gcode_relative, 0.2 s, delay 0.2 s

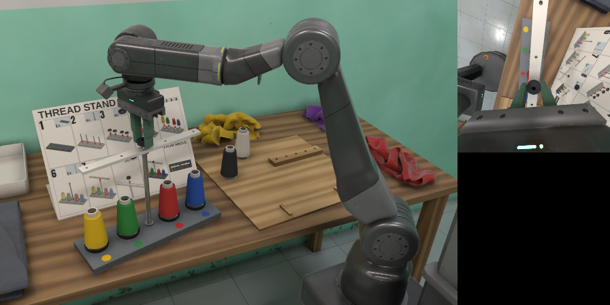R 438 433 273, 0 0 -100, 90 43 0, 28. Base. Camera -488 649 777, 78 -37 -50, -41 -91 3

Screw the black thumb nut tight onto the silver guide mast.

G91 G1 X-0.1 Y-0.5 Z-0.6 A0.0 B0.0 C0.0 S18.3
